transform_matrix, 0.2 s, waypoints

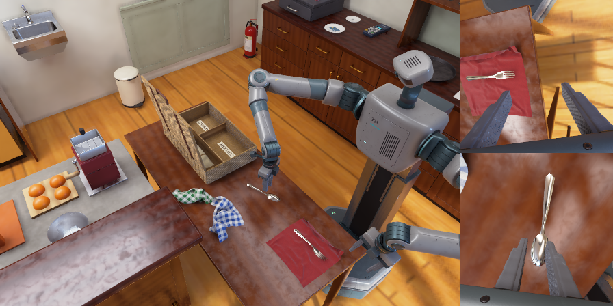R 516 -271 84, 0 -1 -100, -93 -36 0, 28. L 521 280 213, 0 -24 -97, 0 97 -24, 80. Base. Camera 1258 499 1403, -39 -58 -71, -82 57 -1
right matrix: 0.355 -0.935 0.001 0.516 -0.935 -0.355 -0.005 -0.271 0.005 0.001 -1.000 0.084; gripper: 0.028
left matrix: -1.000 0.002 -0.002 0.521 0.002 0.972 -0.237 0.280 0.002 -0.237 -0.972 0.213; gripper: 0.080
base: 0.000 0.000 0.000

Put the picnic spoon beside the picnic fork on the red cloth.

right matrix: 0.388 -0.922 0.000 0.515 -0.922 -0.388 -0.005 -0.295 0.005 0.002 -1.000 0.059
left matrix: -1.000 0.002 -0.002 0.522 0.002 0.972 -0.237 0.279 0.002 -0.237 -0.972 0.212
